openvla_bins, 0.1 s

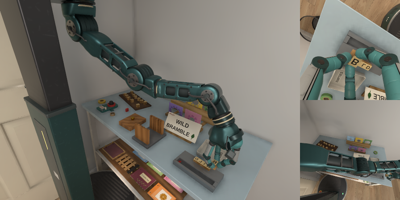R 231 214 537, -1 91 42, -69 -31 65, 14, tips 0 -6 152, 17 10 153, -17 10 153. Camera 538, 2 -91 -42

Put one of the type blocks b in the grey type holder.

128 133 131 128 128 128 1 128 128 128 128 128 128 128 128 128
